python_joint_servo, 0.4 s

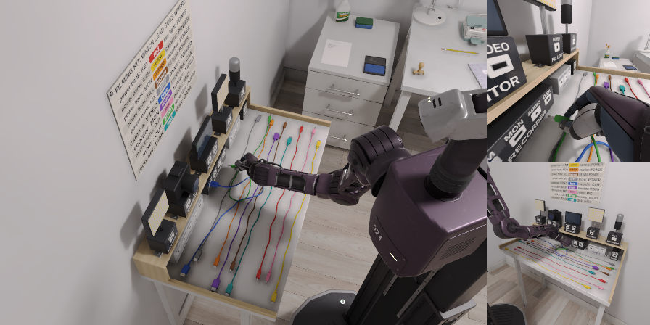R joints -12 15 42 77 -28 -48 122, 238 -598 838, 50 -40 -77, -63 -78 -1, 0, tips 14 34 103, 13 52 106, 5 37 56, -8 33 51, -18 30 48. Torso joints 823. Base. Camera 555 289 2048, -22 -58 -78, -93 36 0
arm.servo_j([-0.209, 0.270, 0.728, 1.351, -0.490, -0.836, 2.127])
arm.gripper.move(0.000)
arm.move_thumb(0.014, 0.034, 0.103)
arm.move_index(0.013, 0.052, 0.106)
arm.move_middle(0.005, 0.037, 0.056)
arm.move_ring(-0.008, 0.033, 0.051)
arm.move_little(-0.018, 0.030, 0.048)
torso.move(0.823)
base.move(0.000, 0.000, 0.000)

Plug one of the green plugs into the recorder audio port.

arm.servo_j([-0.163, 0.291, 0.731, 1.258, -0.529, -0.801, 2.159])
arm.move_thumb(0.015, 0.049, 0.096)
arm.move_index(0.015, 0.038, 0.101)
arm.move_middle(0.005, 0.037, 0.057)
arm.move_ring(-0.009, 0.033, 0.051)
arm.move_little(-0.017, 0.030, 0.049)
